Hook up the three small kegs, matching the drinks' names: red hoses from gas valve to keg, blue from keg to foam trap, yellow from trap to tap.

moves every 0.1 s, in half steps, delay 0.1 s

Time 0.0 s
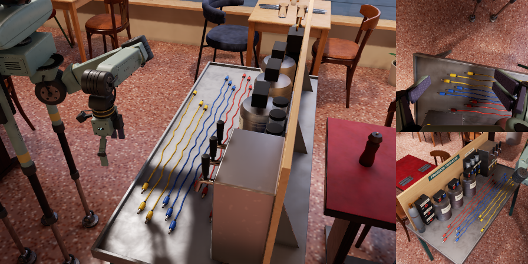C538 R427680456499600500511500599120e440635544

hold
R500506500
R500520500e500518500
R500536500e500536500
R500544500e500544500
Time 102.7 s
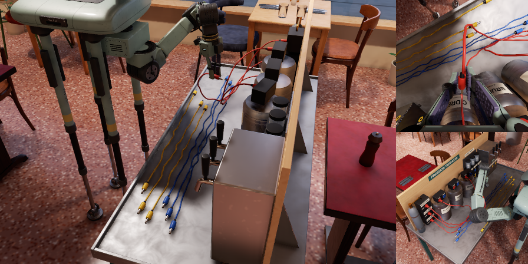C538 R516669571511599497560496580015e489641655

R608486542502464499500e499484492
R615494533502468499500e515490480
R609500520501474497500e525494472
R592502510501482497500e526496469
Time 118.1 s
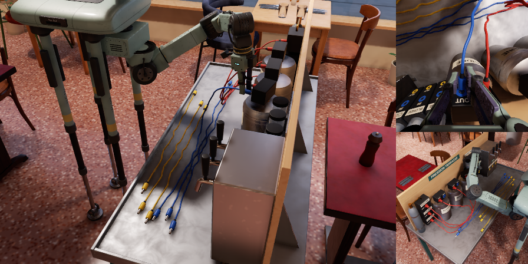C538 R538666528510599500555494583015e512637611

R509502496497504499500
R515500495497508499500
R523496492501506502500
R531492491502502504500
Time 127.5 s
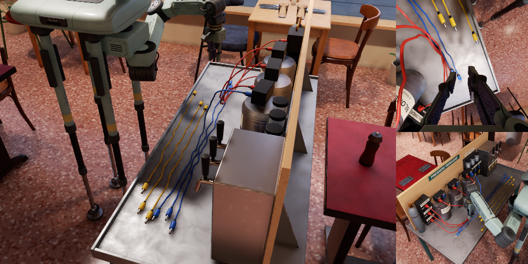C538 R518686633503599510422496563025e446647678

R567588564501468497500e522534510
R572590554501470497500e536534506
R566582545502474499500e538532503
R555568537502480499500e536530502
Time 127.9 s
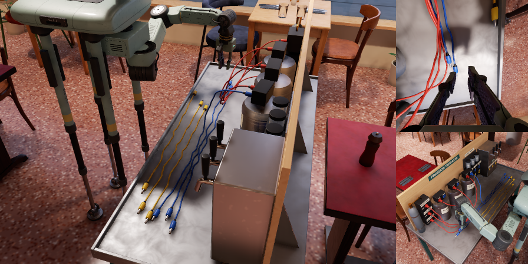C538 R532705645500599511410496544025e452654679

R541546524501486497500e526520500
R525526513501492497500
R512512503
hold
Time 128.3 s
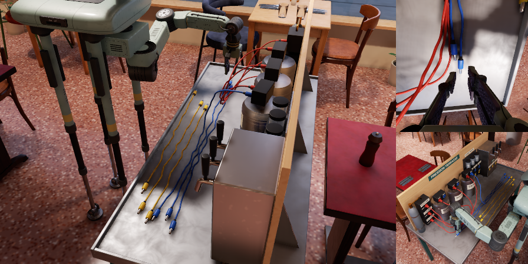C538 R538712649500599511407496537025e456657679

R502500499
hold
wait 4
R498518496
R496538495
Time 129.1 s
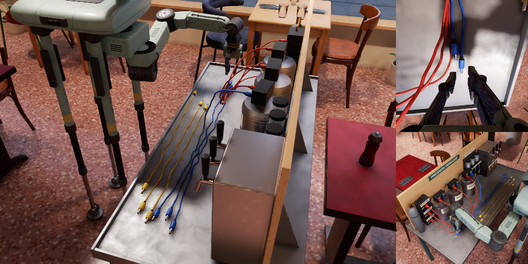C538 R538712649500599511407496537025e456657679

R497556497499502498500
R497562497
R496550491
R496528486e504506500
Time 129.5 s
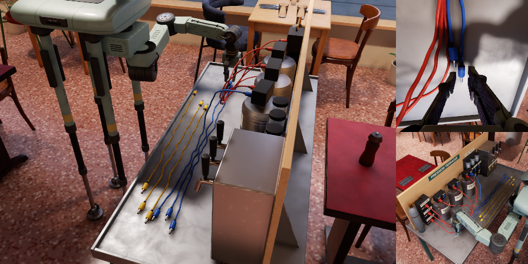C538 R537724648501599511407497538025e455665681

R495512485
R494504487
R496500491
hold
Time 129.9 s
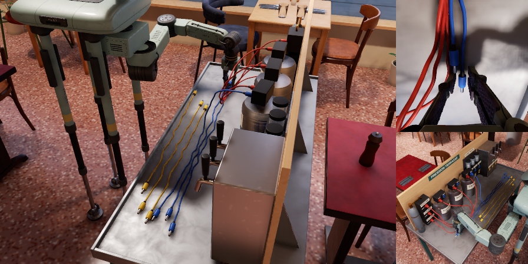C538 R536727645501599511407497538025e456665681

hold
hold
hold
R500504500
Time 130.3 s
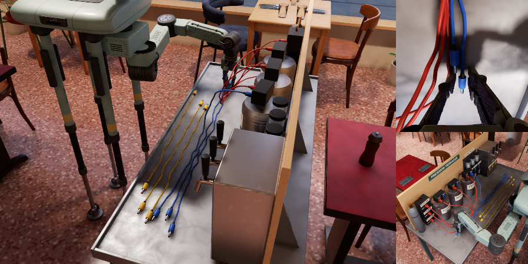C538 R536727645501599511407497538025e456665681

R500506500501502502475
hold
hold
hold
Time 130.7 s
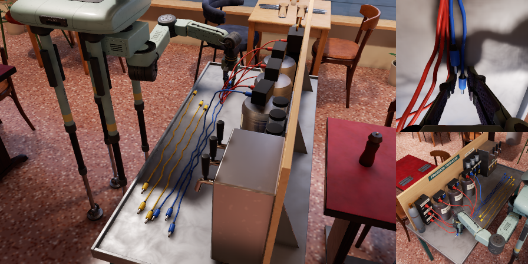C538 R536727645500599511408496539020e456665681

hold
hold
hold
hold
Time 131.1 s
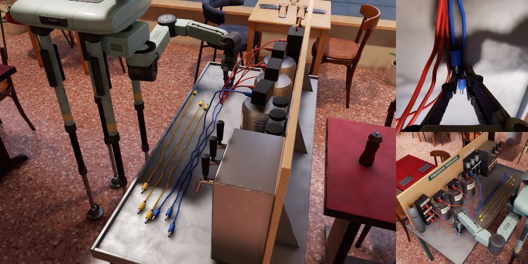C538 R536727645500599511408496539015e456665681

hold
hold
R502498499
R500490500
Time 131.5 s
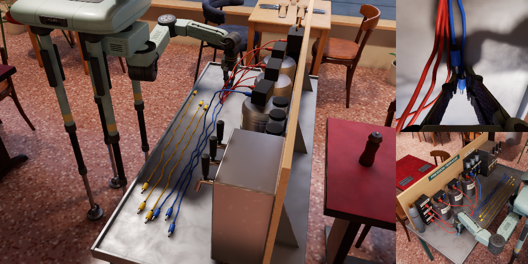C538 R536727645500599511408496539015e457665681

R497472499
R494450496500504500500
R486426489500510500500e489462494
R476410480498516501500e483454492
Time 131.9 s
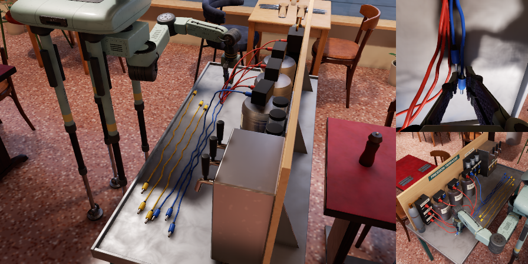C538 R536721644501599511408496540015e456662681

R465398470499524503500e479452492
R460394463501530502500e481454491
R463394451501536502500e493458488
R470402441499540503500e508462483
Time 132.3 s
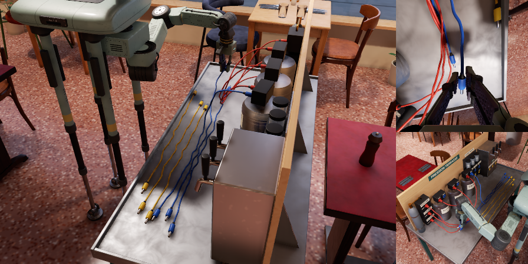C538 R529699638503599511417496555015e451652679

R482410425499548503500e530464478
R495420413501552502500e550466474
R505424402501558502500e573476468
R510428398499560503500e589490463
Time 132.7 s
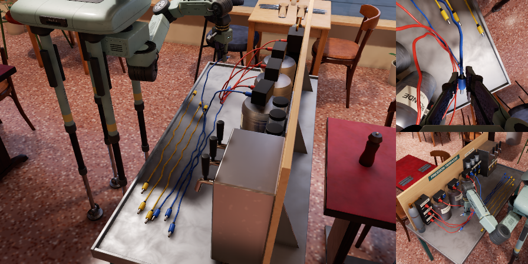C538 R524677620507599510445495583015e461643672

R512432397498558501500e596494454
R512436397500558500500
R520454397500556500500e571468438
R533474400500552500500e566470436
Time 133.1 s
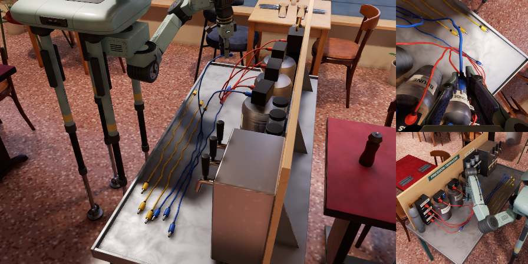C538 R527662597509599506487495599015e479638661

R550500404500548500500e570490436
R561520410499542498500e573508437
R565528424499534498500e565514443
R563524440497524499500e553514451
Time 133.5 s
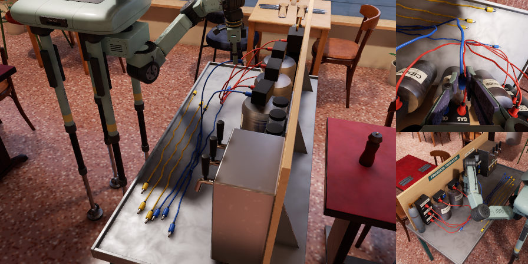C538 R538663576510599503522494597015e495638647

R556518458497514499500e540512461
R542512475499506498500e524506474
R526506489
R512500497
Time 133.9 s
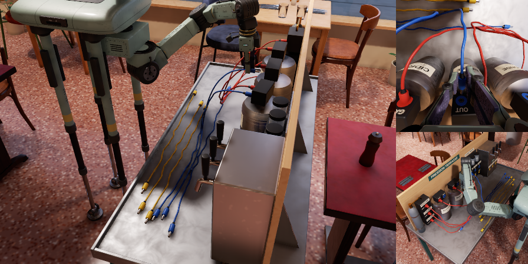C538 R548666568511599502531495595015e501639640

R504500500
hold
hold
hold
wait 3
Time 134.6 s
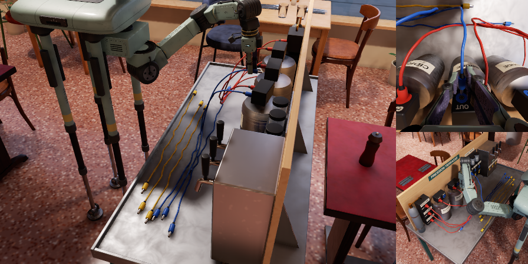C538 R549666568511599502531495595015e501639640

R506500499500502500500
R512500497
R517500495
R521500493
R518500492
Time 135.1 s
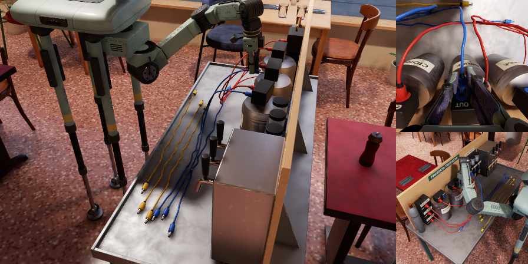C538 R552666567511599502532495595015e503640637

R514500496
R508500499499502498500
hold
hold
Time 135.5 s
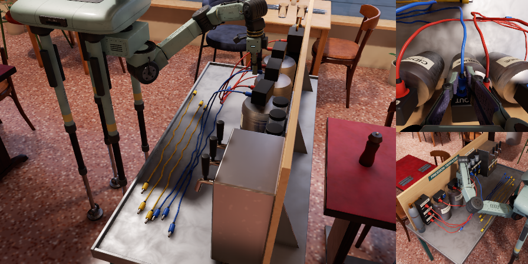C538 R554666567511599502533495594015e504640636

hold
R510500498499502498500
R516500497500506500500
R522496495501508502500
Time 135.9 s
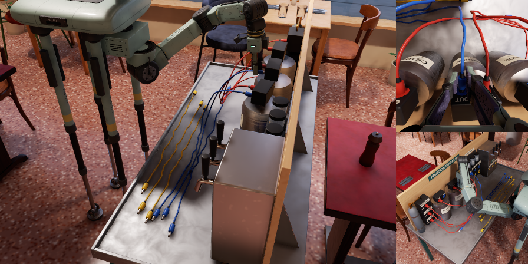C538 R555666566511599501534495594015e504640636

R527494492502504504500
R534494492503496501500
R534498494501490497500
R529502496500490496500
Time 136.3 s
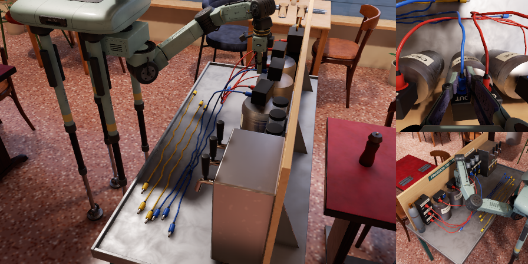C538 R559665565506600504533495594015e507639630

R531504497499492492500
R528504499
Re495496504
R518504501498502495500
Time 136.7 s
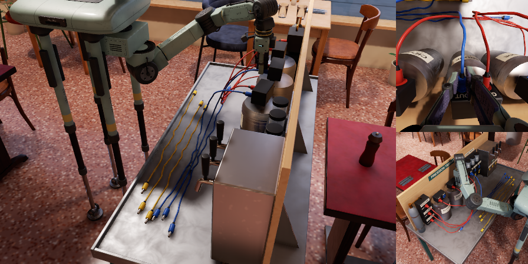C538 R560665565506600504531494595015e507639629

R509504500498508495500
R499506503497508493500
R489510505496504491500
R487508506498500495500
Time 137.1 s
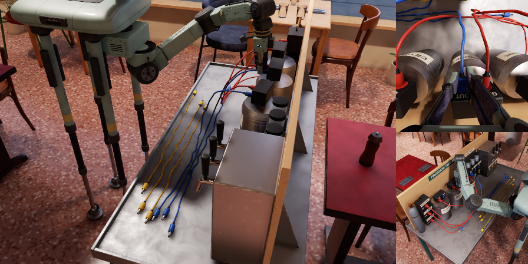C538 R558666565509600502534495594015e506640633

R491504504499496498500
hold
hold
R497500503500498500510
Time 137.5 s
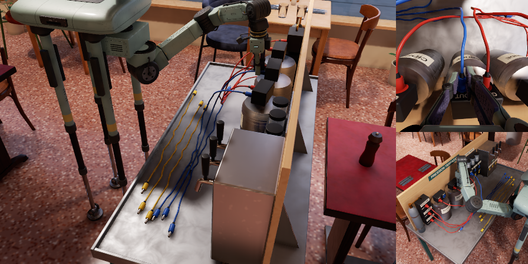C538 R557666565510599502533495594015e505640634

hold
hold
R500500500
hold
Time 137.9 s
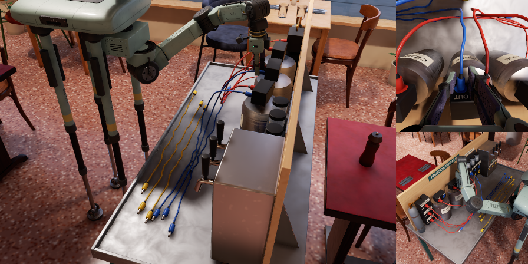C538 R556666566510599502532495595025e505640635

R498496501
R496490502
R491480504500498500500e489482500
R483468512500492500500
R476454530500482500500
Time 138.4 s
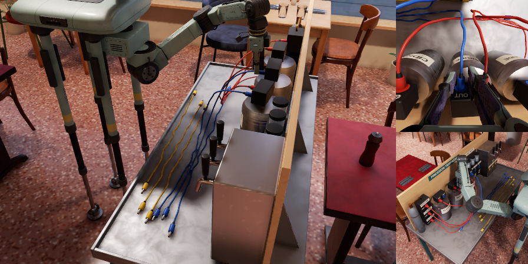C538 R555664566510599502532495595025e504638635

R471446550500472500500
R468454566500460500500
R466472578500450500500e448476545
R467500589500444500500e441486559
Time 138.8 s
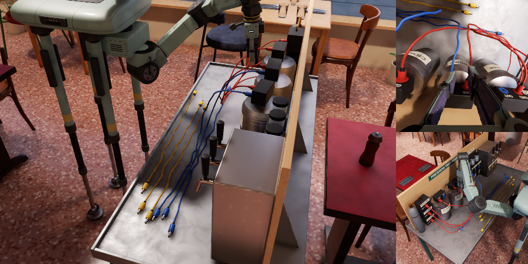C538 R548653578510599504506495600025e493632643

R467524593500442500500e444506566
R468544591500442500500e456534569
R468554591500442500500e457544567
R466558591500442500500e450544566
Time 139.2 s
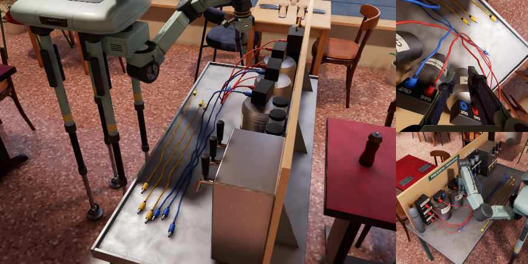C538 R541659599508599508462496593025e482637658

R466560591501442502500e440536561
R468564591501442502500e427522554
R470570585500446500500e422514545
R472580576500452500500e425516539
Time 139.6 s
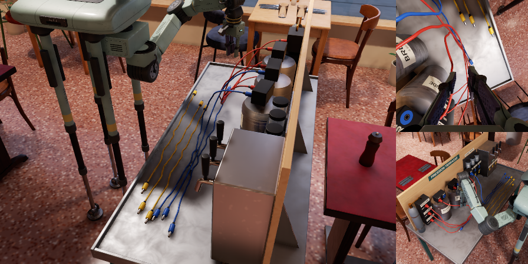C538 R534671616504599510430496571025e471642668

R475592568500456500500e436526534
R481600556500464500500e452538530
R488600547500468500500e466542526
R504592533500476500500e488538516
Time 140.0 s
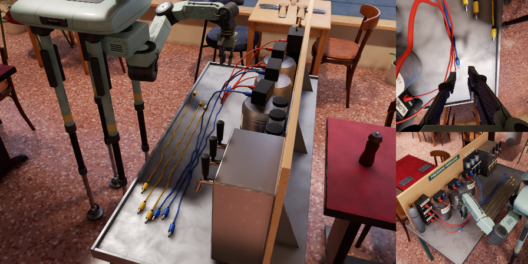C538 R529691631501599511410496544025e456649676

R519580518500482500500
R528560503500490500500
R529536496
R522520495
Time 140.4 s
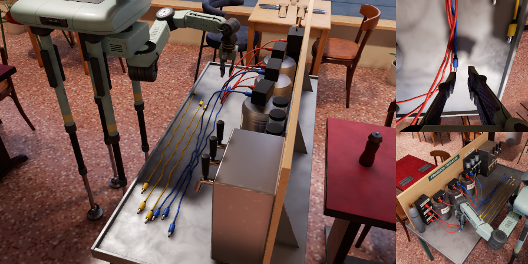C538 R532709636499599511405496530025e457656679

R514510496
hold
hold
hold
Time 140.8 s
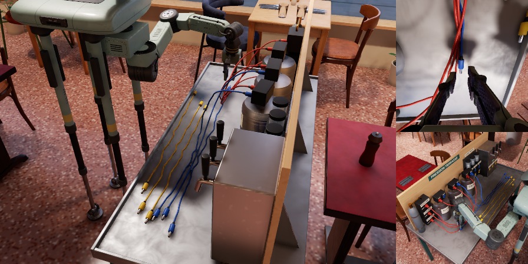C538 R535712635499599511405496530025e460658678

hold
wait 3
R500510515
R498520531
R497532543501502497500e474516511
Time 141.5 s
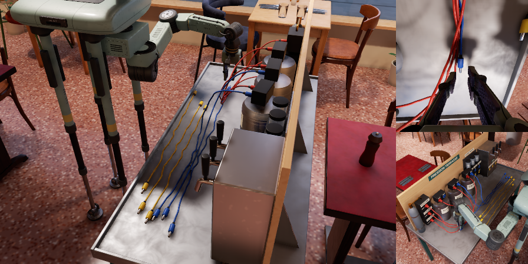C538 R535714638499599511405496530025e459659679

R497542547501504497500e473520512
R498548531e484524509
R500548511
R505536498
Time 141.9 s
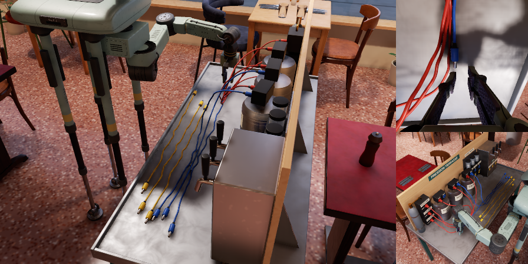C538 R535724645501599511405497532025e455664681

R511520495
R514508496
R512502497500500500522
R507502497
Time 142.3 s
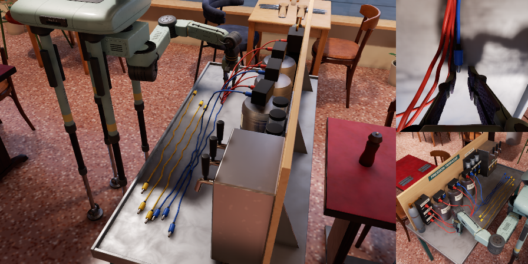C538 R537727644501599511405497532025e457666681

hold
hold
hold
hold
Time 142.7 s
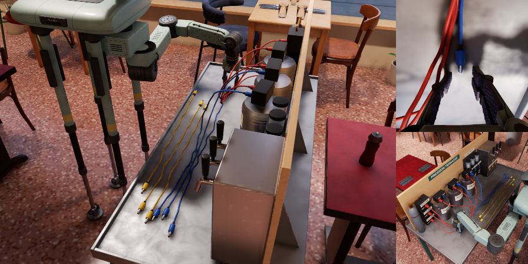C538 R538727644501599511405497532047e458666681

hold
R504502500
R508502499501500502478
R503502497
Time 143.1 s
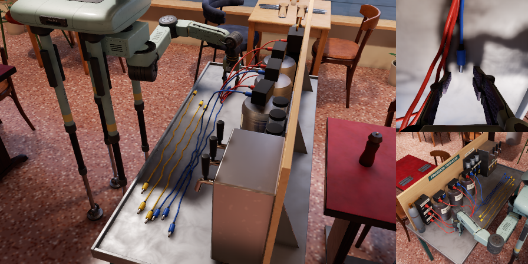C538 R538727644501599511405497532047e458666681

R495502493500500500500
R490502487
R489500479
R487500471
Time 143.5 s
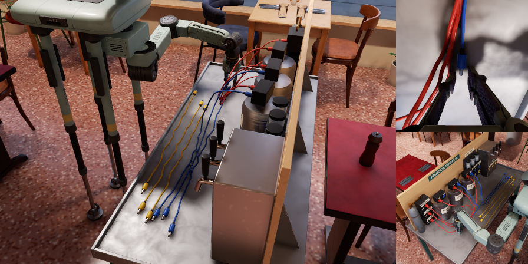C538 R537727641501599511405497532025e459666680

R487500466e505492498
R487500466e507492497
R488500468e509494496
R490500472
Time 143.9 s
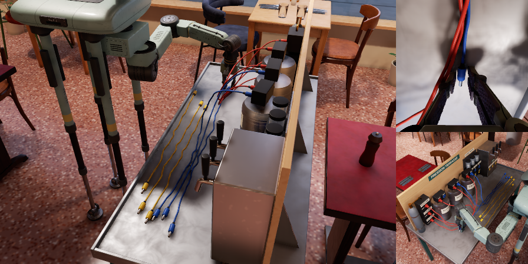C538 R534727634501599511405497532025e460665680

R493500479
R497500488
hold
hold
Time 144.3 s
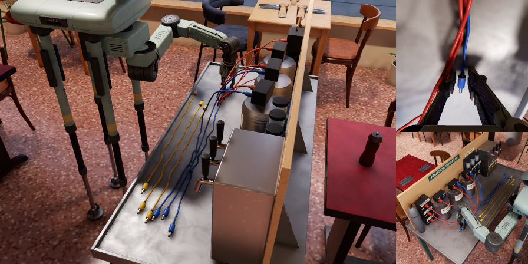C538 R533727631500599511405497532025e461665679

hold
hold
R500500500500508500500
R500500500500514500500
R500502500500512500500
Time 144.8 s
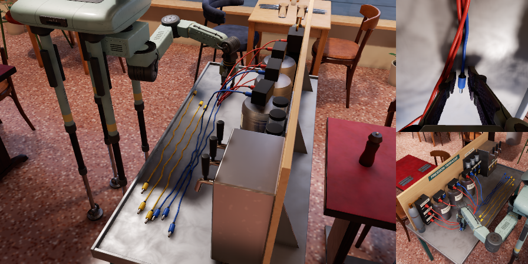C538 R533727631501599511407497536025e461665679

R500504500500508500500
R500504500
R500504500500502500500
R500504500500500500475
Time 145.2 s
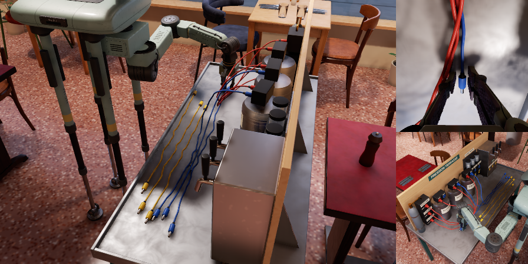C538 R533727631501599511409497541025e461665680

hold
hold
R502502499500500500500
hold
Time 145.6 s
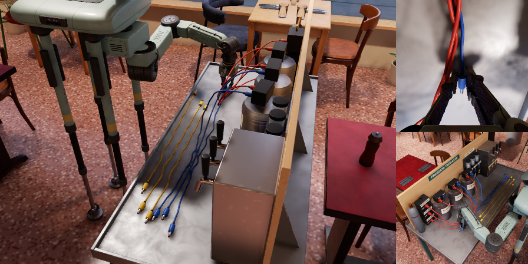C538 R533727631501599511409497541016e461665680

hold
hold
hold
hold
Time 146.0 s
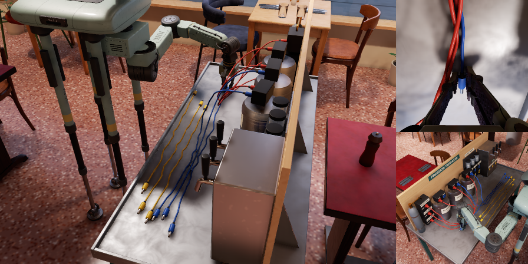C538 R533727631501599511409496541015e461665680

hold
R500498500
R500492500
R500474500500502500500
R497452499500506500500
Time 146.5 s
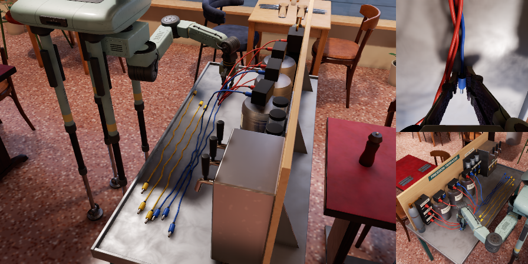C538 R533727631501599511409497541015e461665680

R491430500500514500500e486466497
R485412500501524502500e484456494
R478398499501538502500e478456494
R474390496501546502500
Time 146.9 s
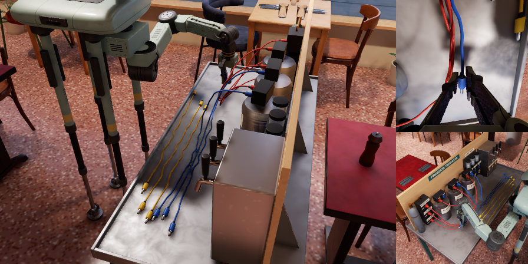C538 R531709631503599511416496554015e457656679

R472388495501550502500
R472386495501554502500e474454490
R482394493501556502500e478442484
R498408486501554502500e504458483
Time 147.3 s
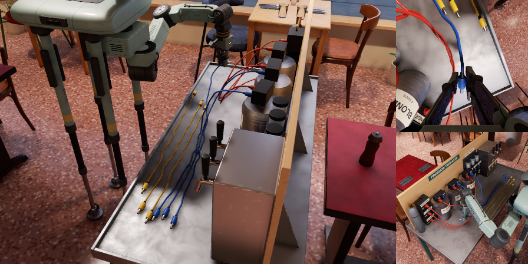C538 R525687630507599510438496579015e453650678

R527432477501554502500e540482482
R553454470501554502500e565492478
R575470463501554502500e581496471
R586480458502554499500e587498464
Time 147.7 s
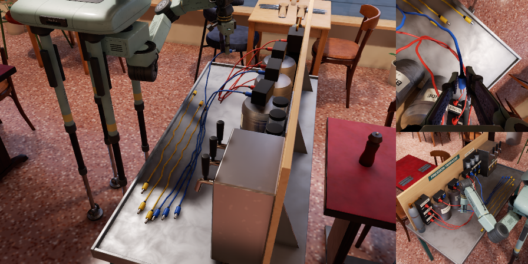C538 R532670624509599506481495598015e464644672

R590486456502554499500e585504460
R589488459501550497500e580506458
R582492464499540498500e569504459
R574494470499528498500e557500460
